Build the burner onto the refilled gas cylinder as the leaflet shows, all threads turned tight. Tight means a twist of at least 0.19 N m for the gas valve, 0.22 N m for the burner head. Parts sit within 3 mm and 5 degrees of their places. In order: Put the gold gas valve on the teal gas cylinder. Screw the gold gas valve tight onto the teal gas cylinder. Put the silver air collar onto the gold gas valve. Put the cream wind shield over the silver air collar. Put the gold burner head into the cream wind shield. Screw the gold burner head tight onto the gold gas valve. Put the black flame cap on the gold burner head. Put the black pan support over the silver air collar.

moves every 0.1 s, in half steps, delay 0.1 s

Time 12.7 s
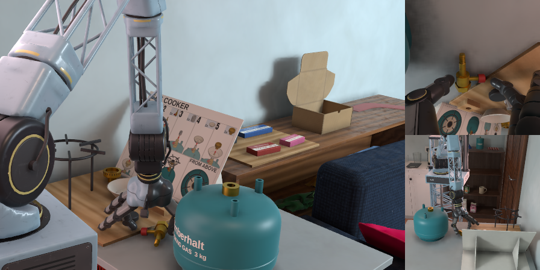C517 R477674597504594534401500511080t500447676i530625657m500551676r470625657e464497545

hold
Rm500502504
R501514504m500502504
R501506504
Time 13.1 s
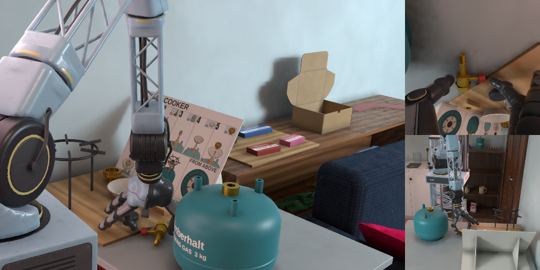C517 R477673597504594534401500511080t500447676i530625657m500551677r470625657e465497545

R501504504
R500502503
R500502503
hold
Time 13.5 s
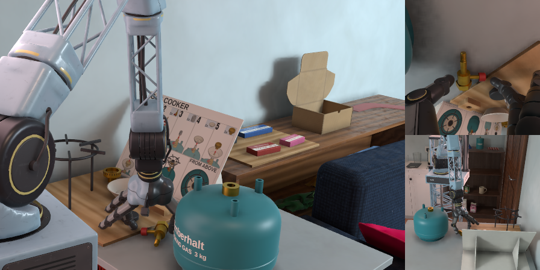C517 R477673597505594534401501512081t500447676i530625657m500551680r470625657e463496545

Rm500501500
hold
R500504500
R500502497496500501500m500501499
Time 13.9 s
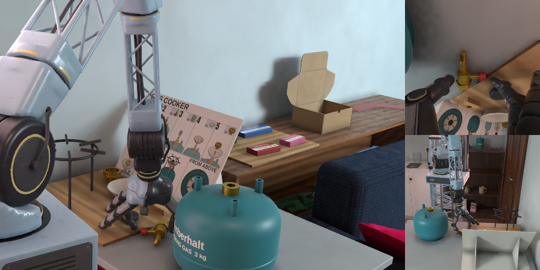C517 R477673598506594534401502512081t500447676i530625657m500551680r470625657e461496545

R500500497494500505500
hold
R502498499498500501500m500500499
Rm500499499
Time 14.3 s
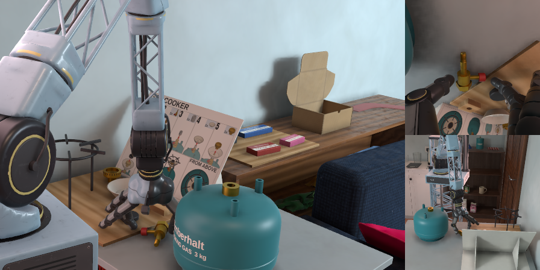C517 R477673597504595531401500512082t500447676i530625657m500552679r470625657e465496544

hold
hold
hold
Rt500504500m500497500
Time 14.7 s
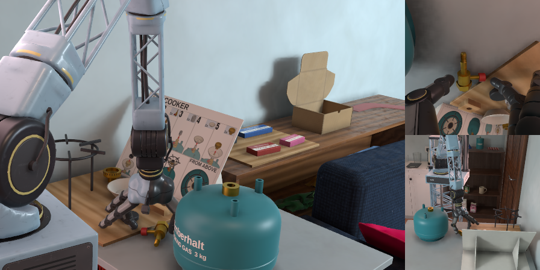C517 R477672597504595531401500512081t500447676i530625657m500551678r470625657e465496543

Rt500505500m500495500
Rt500505500m500495500
Rt500505500m500495500
Rt500505500m500495500
Rt500505500m500495500
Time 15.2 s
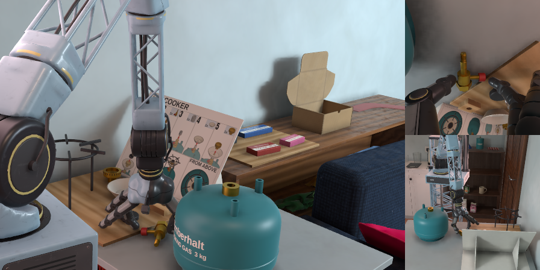C517 R477672597504595531401500512071t500452676i530625657m500546678r470625657e465496544

Rt500505500m500495500
Rt500505500m500495500
Rt500499500m500495500
Rt500499500m500495500
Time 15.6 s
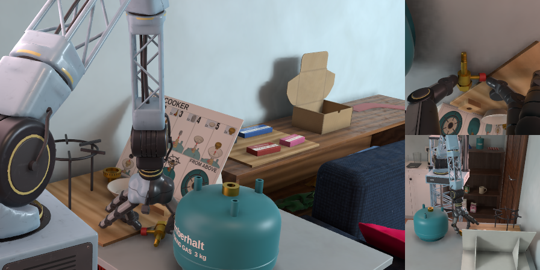C517 R477672597504595531401500512060t500457676i530625657m500540678r470625657e465496543

Rt500503499i500499501m500496499r500499501
Rt500507499i500495505m500494499r500493506
Ri500493506
Rt500507499i500491507m500494499r500492506
Ri500493506m500493499r500492506
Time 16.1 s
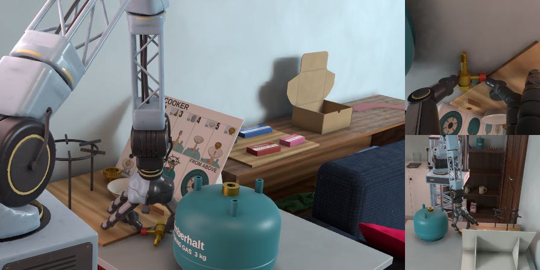C517 R477672597504595531401500512058t500457676i530618663m500538678r470619662e465496543

Ri500496503r500492506
Rr500492505
Rt500503500m500497500r500498501
Rt500499500m500501500r500505497
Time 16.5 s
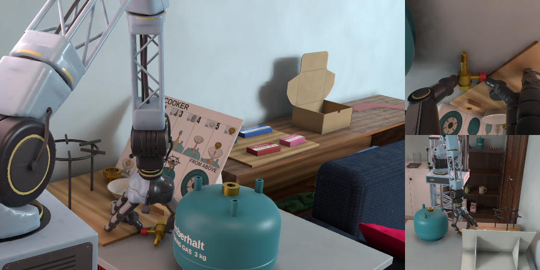C517 R477672597504595531401500512057t500458676i530612668m500538678r470609669e465496543

hold
Rt500499500m500501500r500504497
Rt500499500m500501500
Rt500498500m500502500
Rt500495500m500505500
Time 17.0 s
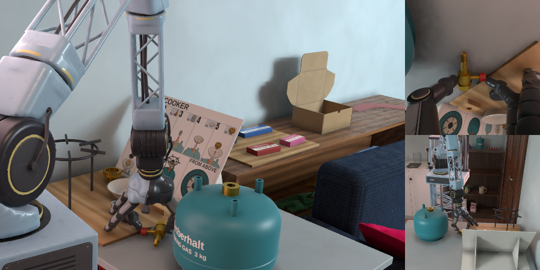C517 R477672597504595531401500512060t500456676i530612668m500540678r470615665e465496543

Rt500495500
Rt500497500i500503498r500502499
Rt500499500i500508494m500502500r500505496
R500502500t500501500i500509492r500507495
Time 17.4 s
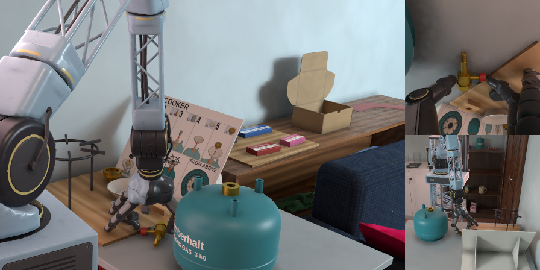C517 R477673597504595531401500512069t500452676i530612667m500544678r470616664e465496544

R500504500r500506495
R503504500i500505496r500504496
R509502498i500507494
R515502496r500503497
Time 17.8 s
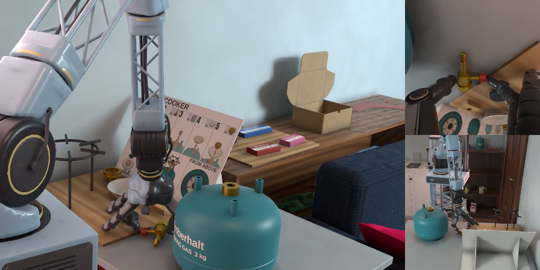C517 R477673597504595531401500512069t500453676i530617663m500545678r470621660e465496544

R517502496r500503497
R519504498i500503497r500503497
R519506498
R512508498r500503497
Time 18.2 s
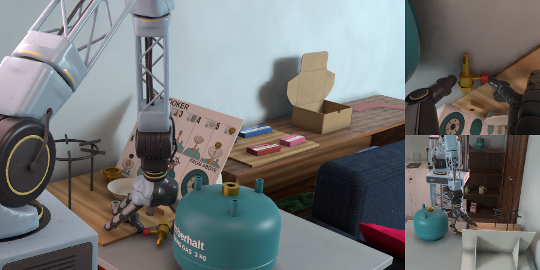C517 R480673597504595531401500512070t500453676i530622659m500546678r470618662e468497543

R506510501i500504497r500503497
R503510500m500498500
Ri500503498
hold
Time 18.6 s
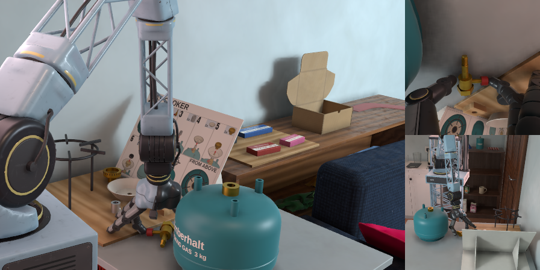C517 R482675597504595531401500512070t500453676i530623659m500546678r470616664e470499544

Rr500506495
Rm500498501
Rt500503500m500500501r500509492
Rt500505500
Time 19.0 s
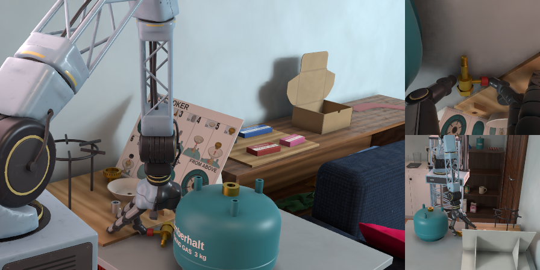C517 R482676597504595531401500512070t500453676i530624658m500545678r470617664e470499544

Rt500505500
Rt500505500i500501499
Rt500505500
Rt500501500m500498500
Rt500509498i500499501m500484497r500503497
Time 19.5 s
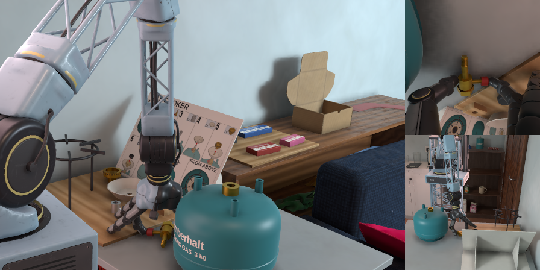C517 R482676597504595531401500512065t500458676i530624658m500546678r470620661e470499543

Rt500518496i500496503m500470493r500499500
Rt500524494i500492506m500461489r500495504
Rt500524494i500492507r500494504
R500486500t500526493i500492506m500461489r500495503
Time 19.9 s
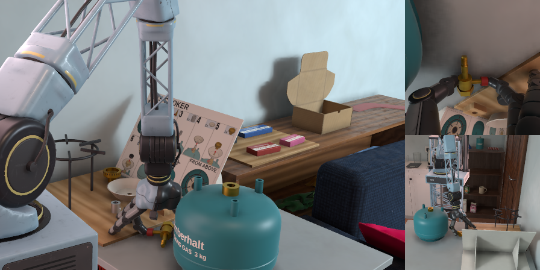C517 R482676597504595531401500512061t500459676i530619662m500543678r470614666e470499544

R502462499497498500500i500492506m500462489r500497502
R501434502490496500500i500492506
R500418503478492502500i500492505r500502498
R502408506470490501500i500492505e518454436
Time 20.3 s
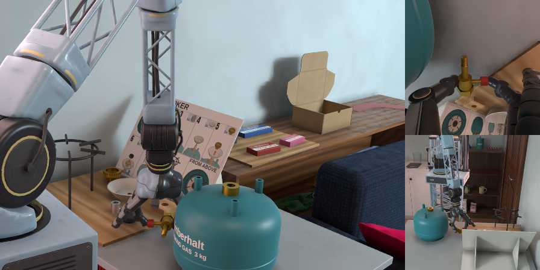C517 R482667596503596526401500510060t500459676i530610668m500543678r470605672e472494538

R504408505464488501500e493462459
R500408503461486503500i500495503e470472483
R501412502458486503500e457484504
R506412501454486501500e442492524
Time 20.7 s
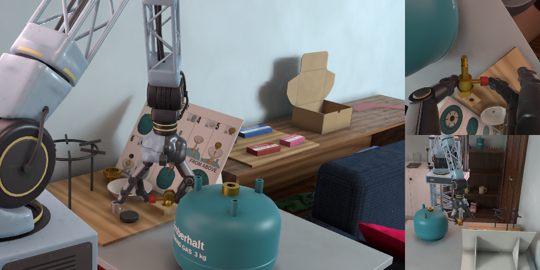C517 R483648596501600502400501501060t500459676i530603673m500543678r470602674e471486529

R509414498450484499500e435504540
R511414494448484496500e441514548
R515416487445482493500e458524547
R525418480443482490500e472532548
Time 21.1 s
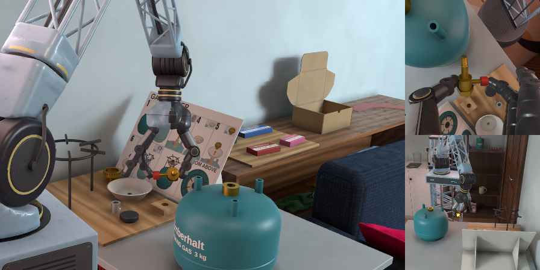C517 R485630595503595469401500490060t500459676i530601674m500543678r470602674e460485534

R536422471439480488500
R544428462438480484500
R552442450436480482500
R561456439438478481500
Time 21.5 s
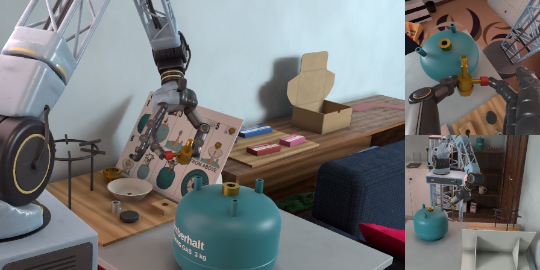C517 R493615587518574436403502475060t500459676i530601674m500543678r470602674e455491543

R572470430440478477500
R576480425443480474500
R577488421447480476500
R573502428455482480500
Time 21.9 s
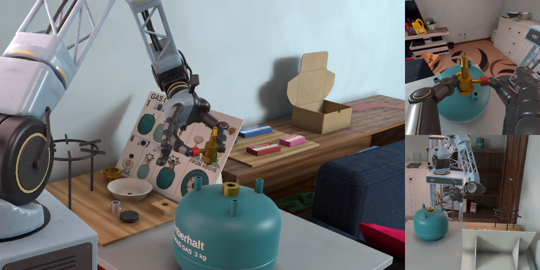C517 R508608572537540416408503461060t500459676i530601674m500543678r470602674e454499551

R555516444468488483500e498540533
R535522466480492488500
R514514486
hold
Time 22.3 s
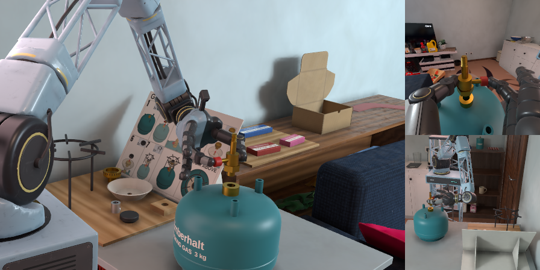C517 R519610563546519414412503453060t500459676i530601674m500543678r470602674e454506556

hold
hold
R499510498485500494500
R499518496474500490500
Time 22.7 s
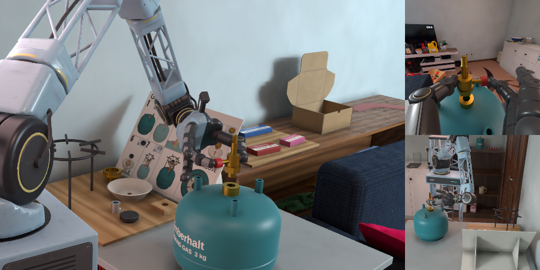C517 R519611562547518414412503453060t500459676i530601674m500543678r470602674e454507557

R499526498476500493500
R500522497488500495500
R501516494
R500514500
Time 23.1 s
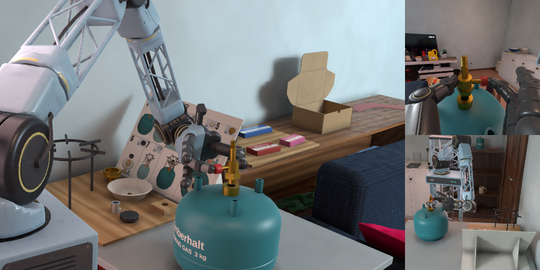C517 R519615561547504412412501453060t500459676i530601674m500543678r470602674e454517563

R500510500
R500508500
R500512500
R500516500
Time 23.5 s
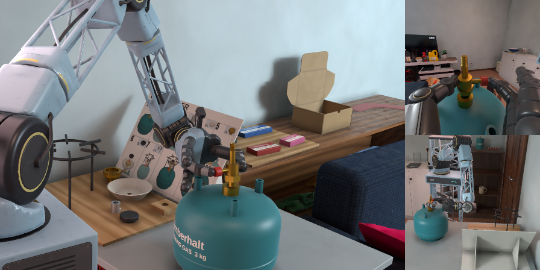C517 R519616562547504412412502453060t500459675i530601674m500543678r470602674e454519565

R500516497
R500510497500500503500
R503508497
hold
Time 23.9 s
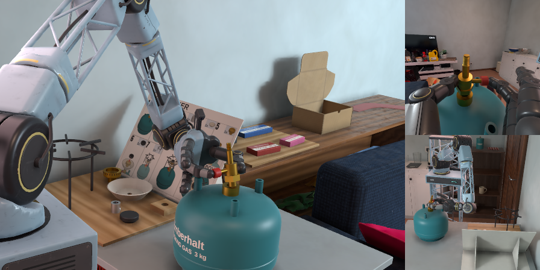C517 R518617562547503412412502453060t500460675i530601674m500543678r470602674e454520565

R503506497
R502496499
R502482499
R500470500
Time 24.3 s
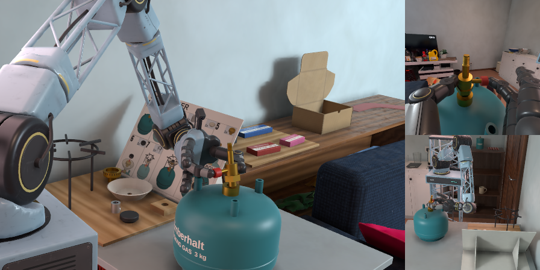C517 R519617562547504412412501453060t500460675i530601674m500543678r470602674e454519565

R497468500
R498480501
hold
hold
